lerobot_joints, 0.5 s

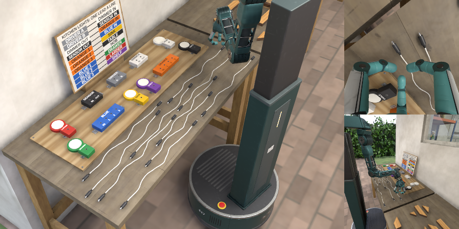R joints 31 2 108 -12 -72 -163, 388 -207 57, -1 0 -100, -67 74 1, 24, tips 0 -21 136, 18 10 137, -18 10 137. Torso joints 787. Base. Camera -770 1224 1346, 51 -48 -71, -68 -74 1
{"j1.pos": 30.6, "j2.pos": 1.8, "j3.pos": 108.1, "j4.pos": -11.5, "j5.pos": -71.9, "j6.pos": -163.2, "grip.pos": 16, "thumb_x.pos": 0.0, "thumb_y.pos": -20.6, "thumb_z.pos": 136.4, "index_x.pos": 17.6, "index_y.pos": 10.2, "index_z.pos": 136.6, "middle_x.pos": -17.6, "middle_y.pos": 10.1, "middle_z.pos": 136.6, "t1.pos": 787.3, "forward.pos": 0.0, "left.pos": 0.0, "turn_left.pos": 0.0}

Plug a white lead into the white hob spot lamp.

{"j1.pos": 31.3, "j2.pos": 1.1, "j3.pos": 103.6, "j4.pos": -10.4, "j5.pos": -66.3, "j6.pos": -163.7, "grip.pos": 17, "thumb_x.pos": 0.0, "thumb_y.pos": -20.6, "thumb_z.pos": 136.4, "index_x.pos": 18.1, "index_y.pos": 9.9, "index_z.pos": 136.8, "middle_x.pos": -18.0, "middle_y.pos": 9.8, "middle_z.pos": 136.8, "t1.pos": 787.2, "forward.pos": 0.0, "left.pos": 0.0, "turn_left.pos": 0.0}
